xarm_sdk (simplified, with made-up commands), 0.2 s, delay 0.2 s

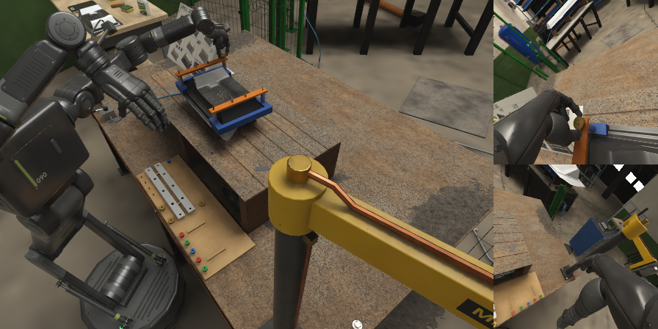R 431 71 639, 0 0 -100, 100 0 0, 96, tips 15 -12 123, 21 106 124, 4 106 125, -13 107 122, -28 104 102. L 292 836 396, 0 0 -100, -13 -99 0, 9, tips 7 -30 125, 24 -62 126, 6 -45 75, -10 -41 66, -22 -40 60. Base. Camera 885 -399 1090, -27 63 -73, 94 33 -5
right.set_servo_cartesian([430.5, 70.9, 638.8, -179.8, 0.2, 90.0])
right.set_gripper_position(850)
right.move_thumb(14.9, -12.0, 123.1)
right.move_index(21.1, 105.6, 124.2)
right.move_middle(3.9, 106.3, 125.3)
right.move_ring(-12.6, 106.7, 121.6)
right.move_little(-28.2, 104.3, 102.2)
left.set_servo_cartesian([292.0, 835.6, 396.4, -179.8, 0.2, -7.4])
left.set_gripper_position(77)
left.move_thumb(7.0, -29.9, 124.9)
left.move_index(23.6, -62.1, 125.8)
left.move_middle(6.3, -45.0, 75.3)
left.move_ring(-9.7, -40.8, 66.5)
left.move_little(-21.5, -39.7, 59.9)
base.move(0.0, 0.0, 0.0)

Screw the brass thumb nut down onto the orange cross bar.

right.set_servo_cartesian([430.6, 70.9, 638.7, -179.7, 0.2, 90.0])
left.set_servo_cartesian([291.9, 835.8, 396.4, -179.8, 0.2, -7.4])
left.set_gripper_position(23)
left.move_thumb(-1.4, -33.2, 124.9)
left.move_index(30.7, -59.1, 125.6)
left.move_middle(6.3, -45.0, 74.9)
left.move_ring(-9.7, -40.8, 65.6)
left.move_little(-21.3, -39.7, 59.5)
base.move(0.0, -0.2, 0.0)
